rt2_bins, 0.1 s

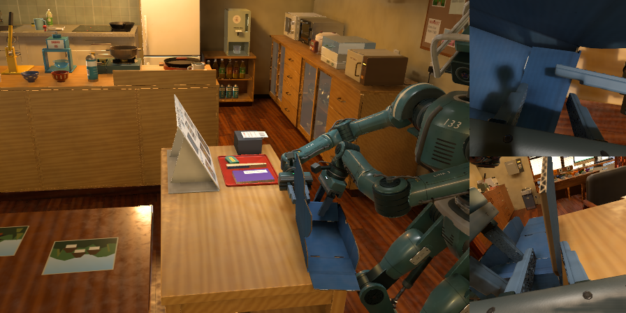R 471 -113 163, 6 98 -20, 100 -6 0, 36. L 411 -99 138, 34 -2 -94, -5 -100 0, 56. Base. Camera 882 1077 847, -14 -91 -40, -99 15 3

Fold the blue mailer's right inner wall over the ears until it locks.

0 128 127 129 128 128 128 172 128 127 125 128 128 128 125 128 128 128
